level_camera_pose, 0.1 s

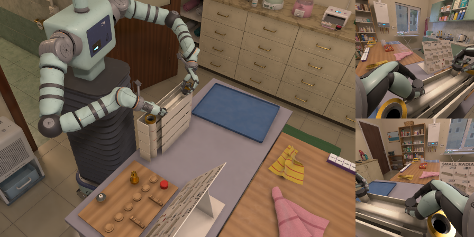R -32 871 954, 47 67 57, 77 0 -64, 11, tips 13 23 104, 13 55 105, 6 37 56. L 71 872 1097, -51 67 -54, -72 0 69, 11, tips 13 -23 104, 12 -56 105, 6 -37 55. Base. Camera 1968, 3 69 72, 100 -4 0
R492718489547567557577500436011t500500500i500500500m500500500 L518718524449567446428500569011t500500500i500500500m500500500 B500500500

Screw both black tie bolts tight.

R492718489556567549566500425000t503526490i505474489m500500499 L518718524441567455439500579000t502473490i505526490m500500499
